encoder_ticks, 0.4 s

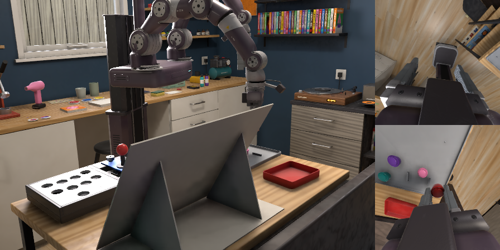R joints 10 42 34 65 0 38 167, 523 -272 928, 0 -1 -100, -6 100 -1, 32. L joints 0 11 13 119 0 37 0, 381 193 1086, 0 0 -100, 0 -100 0, 94. Torso joints 797. Base. Camera 740 -1542 1263, -34 91 -25, 94 34 -3
2166,2529,2434,2786,2045,2485,3942,32,2051,2172,2200,3399,2047,2469,2045,94,797,0,0,2048

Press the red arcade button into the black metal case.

2168,2526,2436,2789,2046,2483,3939,0,2049,2168,2201,3402,2046,2468,2049,94,797,-36,-66,2035
